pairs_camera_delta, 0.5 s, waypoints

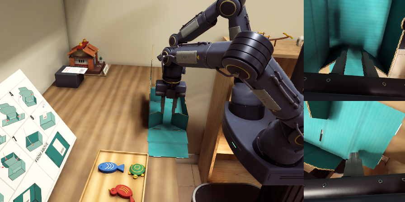R 113 -73 1213, -6 95 29, -41 -29 86, 0. L 64 36 949, -7 87 50, 100 7 2, 32. Base. Camera 1393, 5 -87 -49

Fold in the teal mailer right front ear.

R: position x=+32 y=+3 z=+0 rotation rx=-0.6 ry=+7.7 rz=+2.1 | L: position x=+2 y=+13 z=+1 rotation rx=-0.9 ry=+0.6 rz=-0.7 grip=+2 | base forward=+0 left=+0 turn_left=+0.0
